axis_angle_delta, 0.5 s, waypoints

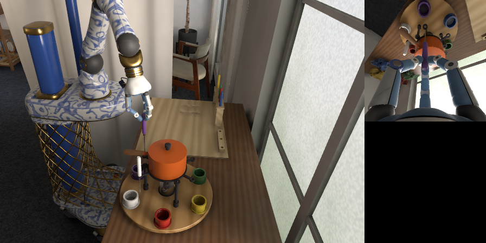R 391 -407 328, 21 -18 -96, 92 37 13, 9, tips 0 -14 146, 11 6 147, -10 5 146. Base. Camera 556 -1214 840, -3 84 -54, 100 7 5

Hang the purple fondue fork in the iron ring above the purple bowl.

position: 0.0 0.0 -1.2; gripper: 0.0; thumb: 0.1 1.3 -0.7; index: -1.2 -1.2 -0.9; middle: 0.7 -0.4 -0.4
base: 0.0 0.0 0.0
